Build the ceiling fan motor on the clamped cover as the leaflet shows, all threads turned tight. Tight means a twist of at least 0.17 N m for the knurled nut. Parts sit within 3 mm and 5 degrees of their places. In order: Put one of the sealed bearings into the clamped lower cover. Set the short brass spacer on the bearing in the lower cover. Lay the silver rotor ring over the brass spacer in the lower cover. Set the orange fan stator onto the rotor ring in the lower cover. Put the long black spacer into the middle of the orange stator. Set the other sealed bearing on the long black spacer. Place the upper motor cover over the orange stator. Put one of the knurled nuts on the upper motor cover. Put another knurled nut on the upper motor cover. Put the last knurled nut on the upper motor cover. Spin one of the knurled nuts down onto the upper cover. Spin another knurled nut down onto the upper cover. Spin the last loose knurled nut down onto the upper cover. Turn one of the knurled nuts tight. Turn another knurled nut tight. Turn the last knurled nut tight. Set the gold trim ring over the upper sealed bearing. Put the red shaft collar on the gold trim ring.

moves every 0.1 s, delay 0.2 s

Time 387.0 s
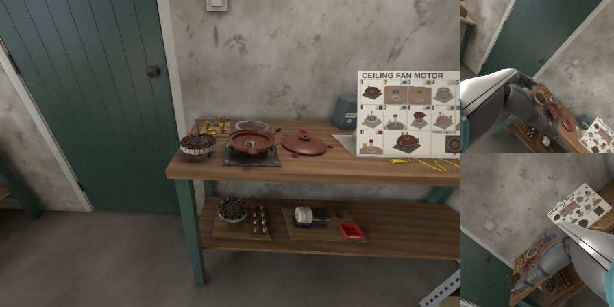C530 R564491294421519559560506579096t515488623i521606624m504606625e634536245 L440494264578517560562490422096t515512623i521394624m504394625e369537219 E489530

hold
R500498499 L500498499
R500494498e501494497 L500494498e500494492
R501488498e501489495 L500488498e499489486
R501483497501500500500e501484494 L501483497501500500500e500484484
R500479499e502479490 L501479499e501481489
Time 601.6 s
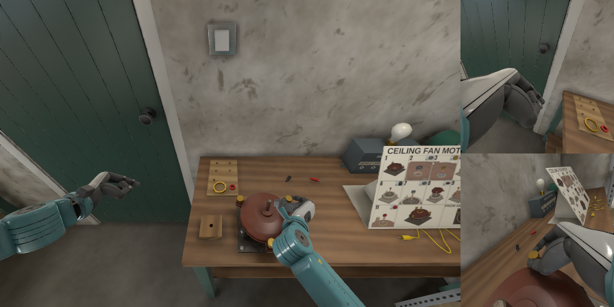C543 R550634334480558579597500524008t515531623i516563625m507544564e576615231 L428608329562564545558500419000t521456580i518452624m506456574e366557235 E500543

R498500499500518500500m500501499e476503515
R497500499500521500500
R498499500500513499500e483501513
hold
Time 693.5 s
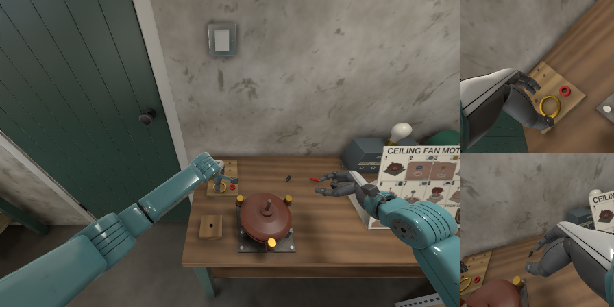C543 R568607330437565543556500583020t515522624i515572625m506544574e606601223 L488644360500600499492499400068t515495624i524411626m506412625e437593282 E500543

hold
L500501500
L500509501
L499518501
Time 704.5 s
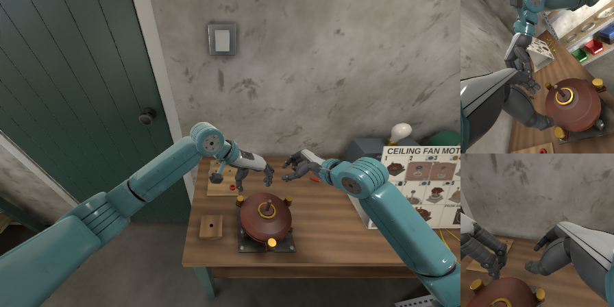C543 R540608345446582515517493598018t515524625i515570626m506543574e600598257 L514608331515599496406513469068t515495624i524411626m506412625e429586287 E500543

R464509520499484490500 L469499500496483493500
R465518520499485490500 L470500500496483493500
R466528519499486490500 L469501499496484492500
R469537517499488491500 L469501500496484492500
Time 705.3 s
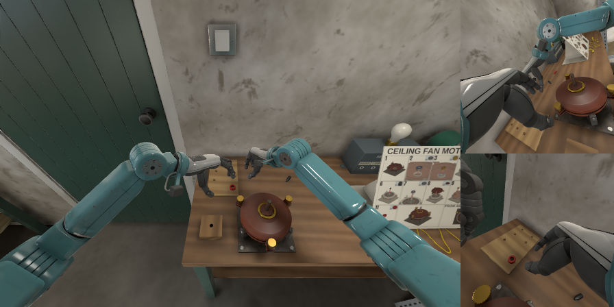C543 R513629359468595494475497597018t515523625i515570626m506543574e577593280 L489608330540592497437525427068t515495624i524411626m506412625e406596267 E500543

R483533509500493495500 L470501499496484493500
R489521506500496497500 L470501499496484492500
R495509503 L469500499496483492500
L469501499496483492500
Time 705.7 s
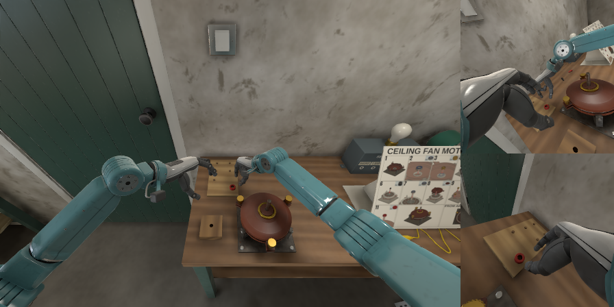C543 R506643363476597491465500593018t515523625i515570626m506543574e566591284 L476608330550587503460527413068t515495624i524411626m506412625e398598255 E500543

L470501499496483492500
L471501499496483492500
L470501498495483493500
L470501498495483493500
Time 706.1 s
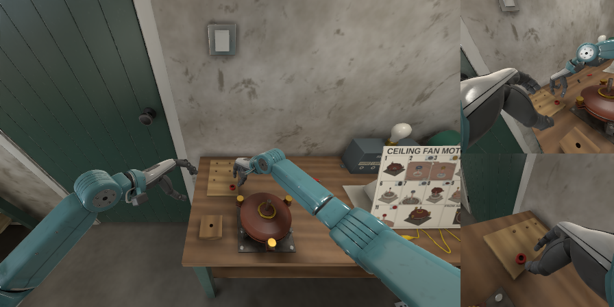C543 R506643363476597491465500593018t515523625i515570626m506543574e566591284 L465608330557581511483525405068t515495624i524411626m506412625e395599246 E500543

L470501499496483492500
L471501499496484492500
L471501499496484493500
L471501499496483493500
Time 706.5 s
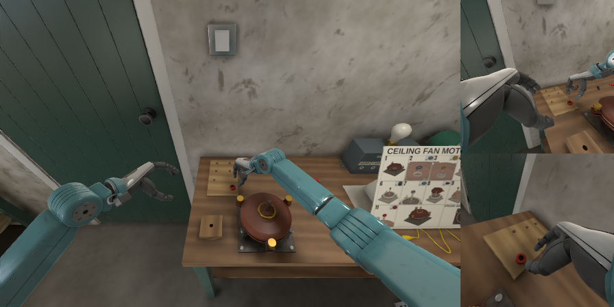C543 R506643363475597491465500594018t515523625i515570626m506543574e566591284 L451608329563574522512518402068t515495624i524411626m506412625e393600233 E500543

L471501498496483492500
L471501498496483492500
L471501499496483493500
L472501499496484493500
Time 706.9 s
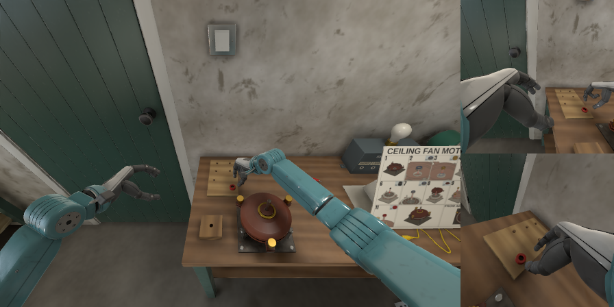C543 R506643363475597491465500594018t515523625i515570626m506543574e566591284 L439608329565569534537510408068t515495624i524411626m506412625e396602224 E500543

L473501498496484493500
L479501498497488494500
hold
hold
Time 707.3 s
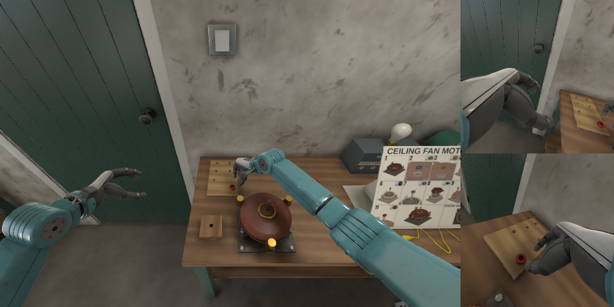C543 R506643363475597491465500594018t515523625i515570626m506543574e566591284 L428608329563564544557501418068t515495624i524411626m506412625e400605220 E500543

L500500501
hold
R499501499 L500500500
R495506498
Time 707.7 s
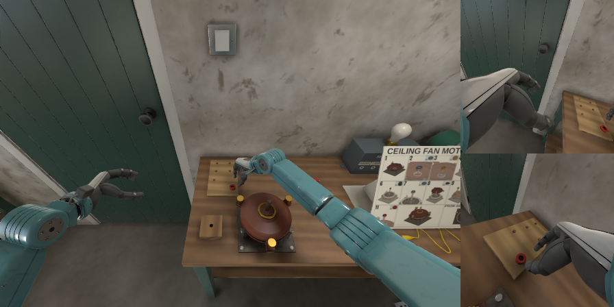C543 R506643363475597491465500594018t515523625i515570626m506543574e566591284 L427608329563564544558500418068t515495624i524411626m506412625e400605220 E500543

R491512496 L500500500500499500500
R490515496500500499500 L500500500
R492516496
R495515497
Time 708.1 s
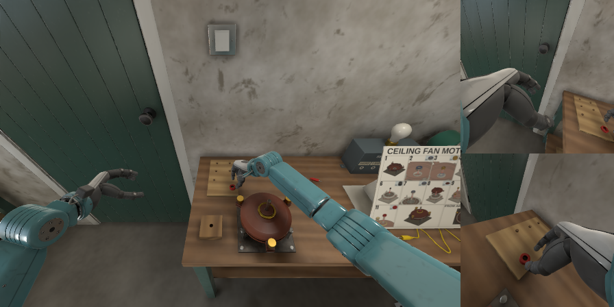C543 R504647362476597491465500594018t515523625i515570626m506543574e564592284 L427608329562564545558500419068t515495624i524411626m506412625e400605220 E500543

R498513499
R499507500
hold
hold
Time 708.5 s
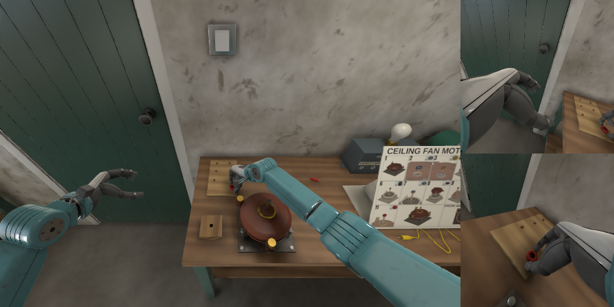C543 R502652361476597491465500594019t515523625i515570626m506543574e561593283 L427608329562564545558500419068t515495624i524411626m506412625e400605220 E500543

Rt500506500i500496500
Rt500508500i500494500
Ri500493500
Rt500508499i500493499
Rt499505499
Rt500506498i501495498m500500499
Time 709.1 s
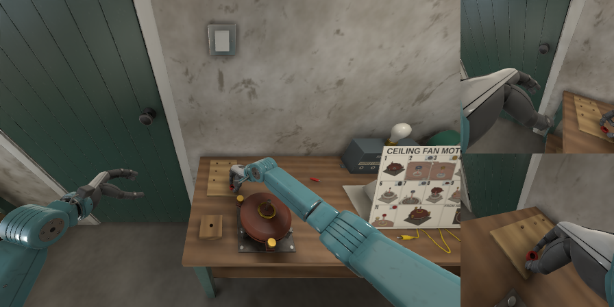C543 R502652361476597491465500594012t516527625i515565626m506543575e561593284 L427608329562564545558500419068t515495624i524411626m506412625e400605220 E500543

Rt500508498i501494499m500500497
R501503500i501495499
Rm500500497
Rm500500497
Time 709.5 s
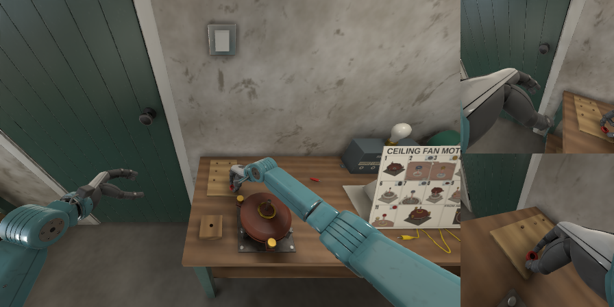C543 R502652361476597491465500594012t516526625i515563625m506543573e561593284 L427608329562564545558500419068t515495624i524411626m506412625e400605220 E500543

hold
Rm500500497
R501498500m500500497
R501489500t500507499i500496499
R502475498t500506499m500500499
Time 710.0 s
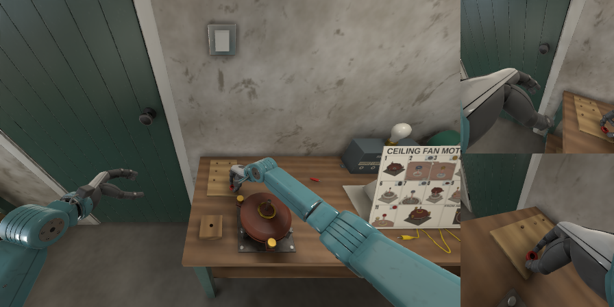C543 R502652361476597491465500594011t516527625i516563626m507544569e561593283 L427608329562564545558500419068t515495624i524411626m506412625e400605220 E500543

R504462494
R507455490m500500501e525497500
R509451487t500505499
R510450486
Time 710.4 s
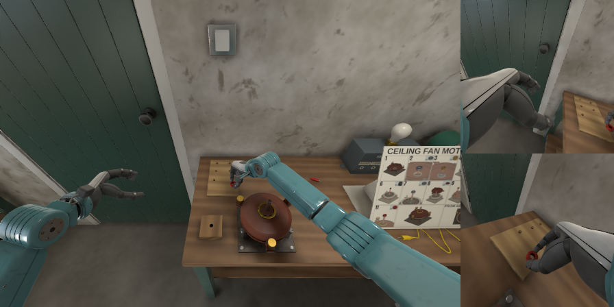C543 R503640360476597491465500594011t515528625i515564626m507544567e568593283 L427608329562564545558500419068t515495624i524411626m506412625e400605220 E500543

R510449486m500500501
R510450485
R512451483
R517459476
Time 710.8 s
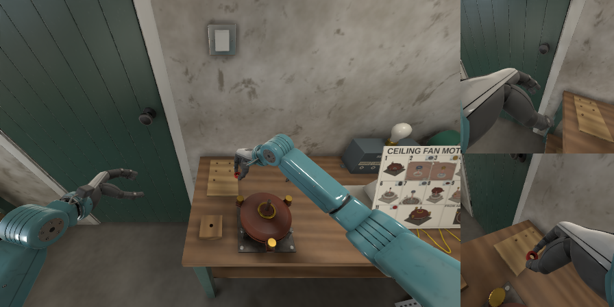C543 R506622355476597492465500594011t515528625i515564626m507544568e575591283 L427608329562564545558500419068t515495624i524411626m506412625e400605220 E500543

R523473467
R528488460
R531499457
R530508458
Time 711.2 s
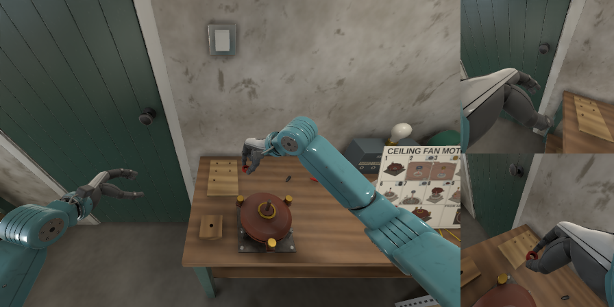C543 R514605345476597492465499594011t515528625i515564626m507544568e584588282 L427608329563564545558500419068t515495624i524411626m506412625e400605220 E500543

R527514461
R521517470
R512518483
R505515494
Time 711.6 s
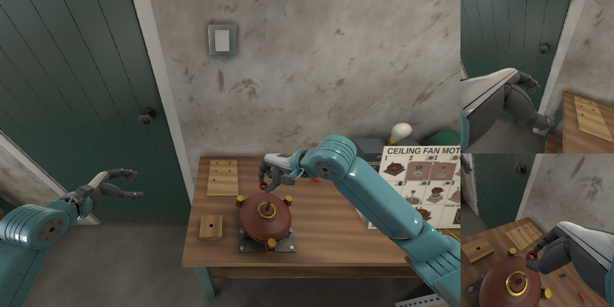C543 R527608326476597492465499594011t515528625i515564626m507544568e601592266 L427608329563564545558500419068t515495624i524411626m506412625e400605220 E500543

hold
R500502500
hold
hold
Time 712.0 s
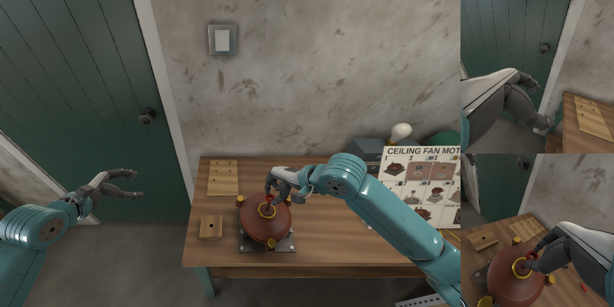C543 R529613323476597491465500594011t515528625i515564626m507544568e603593262 L427608329562564545558500419068t515495624i524411626m506412625e400605220 E500543

hold
R500502500
R501505500
R501507499
R500507500
R500507500
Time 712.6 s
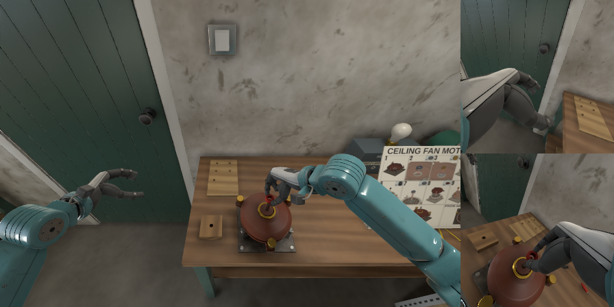C543 R529614323476597491465500594011t515528625i515564626m507544568e603593262 L427608329562564545558500419068t515495624i524411626m506412625e400605220 E500543

R500506500
R500504500
hold
hold
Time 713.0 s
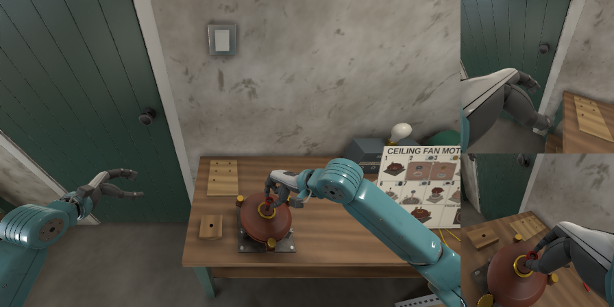C543 R529616323476597491465500594011t515528625i515564626m507544568e603594261 L427608329562564545558500419068t515495624i524411626m506412625e400605220 E500543

hold
hold
R500507500
R500515500
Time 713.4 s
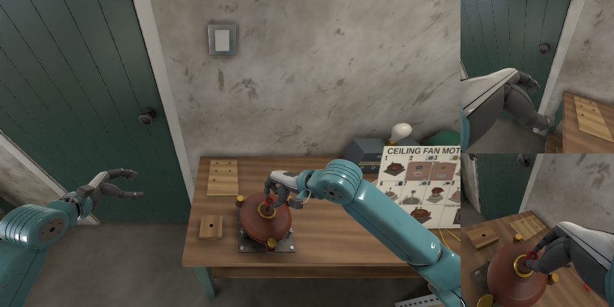C543 R529617323476597491465500594011t515528625i515564626m507544568e603594261 L427608329562564545558500419068t515495624i524411626m506412625e400605220 E500543

R500520500
R500519500
R500515500
R500510500e502500497
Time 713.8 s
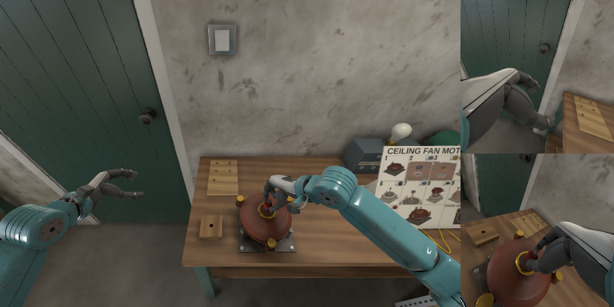C543 R529623323476597491465500594011t515528625i515564626m507544568e603595259 L427608329562564545558500419068t515495624i524411626m506412625e400605220 E500543

R500506500
hold
hold
hold
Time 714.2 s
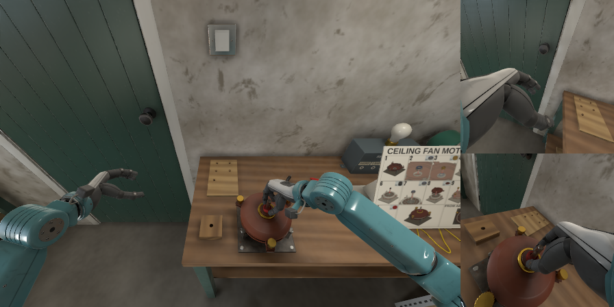C543 R529627323476597491465500594011t515528625i515564626m507544568e603596257 L427608329562564545558500419068t515495624i524411626m506412625e400605220 E500543

Rt500504499
R500499500t500502499i500498499
Rt500499500i500501500
R500499500
R501498500t500498500i500502500
R507493502t500498500i500502500
R515487505t500497500i500503500
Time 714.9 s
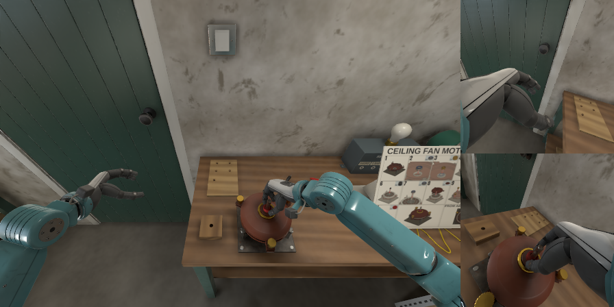C543 R529627323476597491465500594013t515526625i515565626m507544569e603596257 L427608329562564545558500419068t515495624i524411626m506412625e400605220 E500543

R524482508500503502500t500496500i500506500m500500502
R529482509500506504500t500497500m500499503
R528486507501510507500t500499500m500499503
R523490504501513509500i500501500m500500502
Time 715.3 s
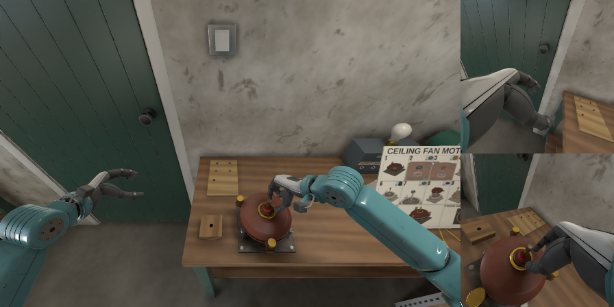C543 R535622325475596491466500594017t515524625i515568626m507544569e607593257 L427608329562564545558500419068t515495624i524411626m506412625e400605220 E500543

R520493501501515510500m499501503
R518494501502515510500
R518494501502515510500
R518494501501515510500m500500501
